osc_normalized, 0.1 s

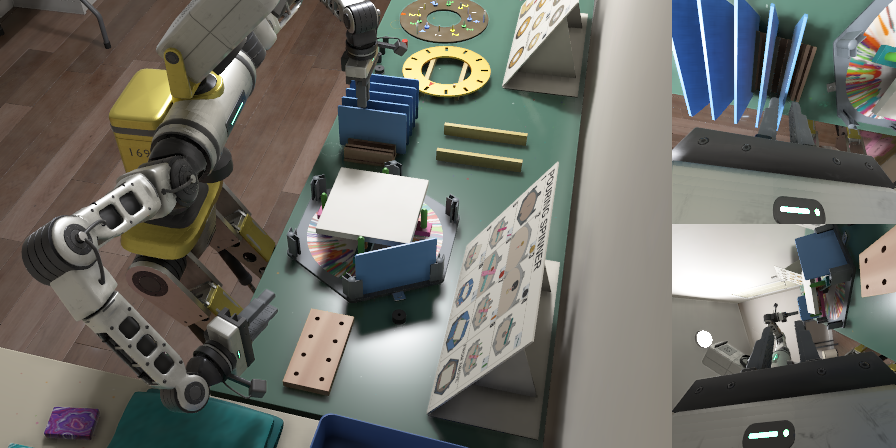R 268 -371 191, 39 92 0, 0 0 -100, 30. L 308 286 152, 0 0 -100, -7 -100 0, 16. Base. Camera 611 -1177 1227, -18 69 -70, 98 21 -5

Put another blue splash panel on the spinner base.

[0.000, 0.000, 0.000, 0.000, 0.000, 0.000, 0.45, 0.003, -0.003, -0.027, 0.000, 0.000, 0.000, 0.71, 0.000, 0.000, 0.000]
